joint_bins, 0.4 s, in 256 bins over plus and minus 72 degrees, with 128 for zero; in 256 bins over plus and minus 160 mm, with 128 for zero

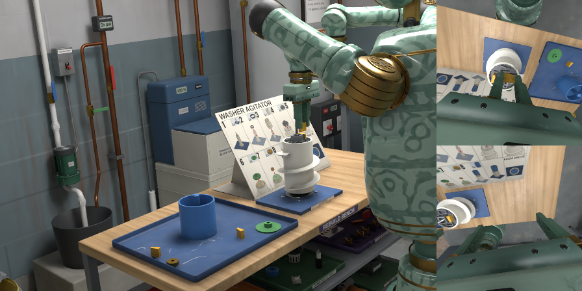R joints 137 63 -119 111 -107 111 -172, 426 -332 317, 0 0 -100, 0 -100 0, 110. L joints 126 -6 -116 89 145 -78 94, 409 -74 245, 0 1 -100, 14 99 1, 23. Torso joints 338. Base. Camera -400 1300 613, 62 -75 -25, -78 -62 -8

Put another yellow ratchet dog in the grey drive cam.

128 128 128 128 128 128 128 255 123 126 129 125 125 126 132 0 128 128 128 128
